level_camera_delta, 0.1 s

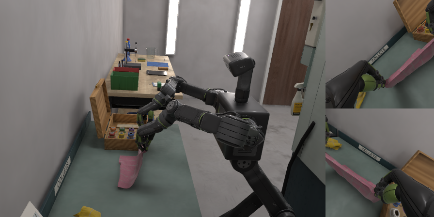R -53 613 1349, -4 98 -22, -98 -7 -18, 0, tips 15 39 125, 23 46 124, 7 50 125, -10 43 56, -22 42 51. L -38 590 1103, -8 100 0, 99 8 -11, 0, tips 14 -41 126, 23 -44 124, 7 -53 128, -11 -43 56, -22 -41 51. Base. Camera 792, 2 35 94, 100 -7 0

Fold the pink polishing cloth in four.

R517520502502500499500t505534483i496489494m498484491r500500500l501499500 L518519501500500500500t505460481i496512494m496521488r500500500l500500500 B500500500
